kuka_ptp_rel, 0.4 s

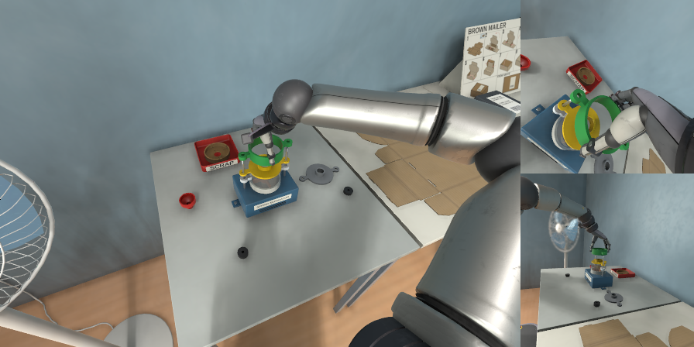R joints 138 59 47 110 -97 -57 51, 529 -207 187, 0 -1 -100, 100 -1 0, 81, tips 12 -9 103, 18 84 105, 3 84 106, -10 82 102. Torso joints 629. Base. Head -22 48. Camera 124 -32 581, 62 -26 -74, -38 -92 0

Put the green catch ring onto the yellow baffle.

PTP_REL {A1 -2.49, A2 0.36, A3 0.11, A4 0.88, A5 -3.52, A6 0.91, A7 3.21}
GRIP(66.2)
